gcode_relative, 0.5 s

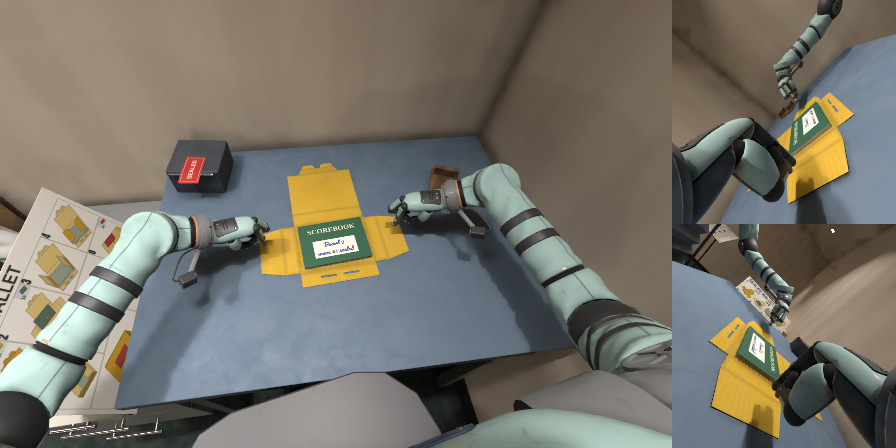R 451 -278 826, 15 39 -91, 32 85 42, 0, tips 18 37 68, 15 40 104, 5 37 63. L 479 7 825, 7 -42 -91, -14 90 -42, 0, tips 18 -37 68, 14 -40 105, 5 -37 62. Base. Head -17 50. Camera 114 -23 1390, 54 -19 -82, -29 -96 3

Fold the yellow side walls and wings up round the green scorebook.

T1 G91 G1 X-7.8 Y-36.6 Z-29.8 A-6.1 B2.4 C-0.1 S0.0
T2 G91 G1 X2.3 Y28.2 Z-29.4 A6.4 B1.2 C-0.3 S0.0
